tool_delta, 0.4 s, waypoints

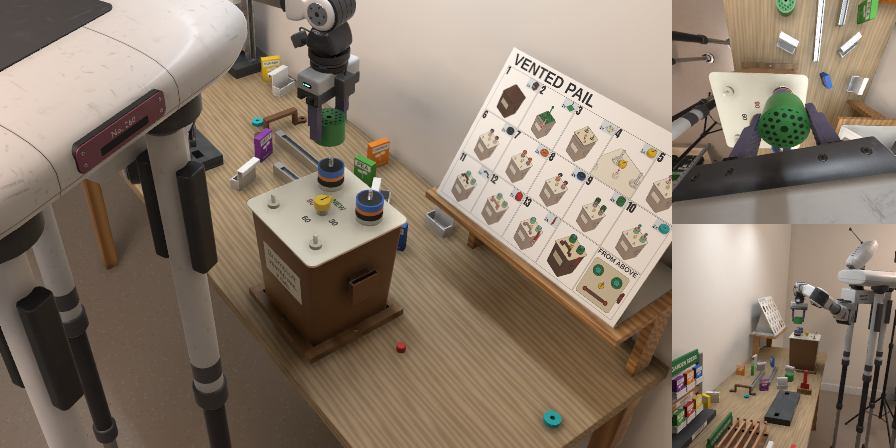R -3 756 1143, 0 100 0, 63 0 77, 58. Base. Camera 1117, 1 65 76, 100 -1 0

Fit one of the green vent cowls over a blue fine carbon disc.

R491496519500500499497 B500500500
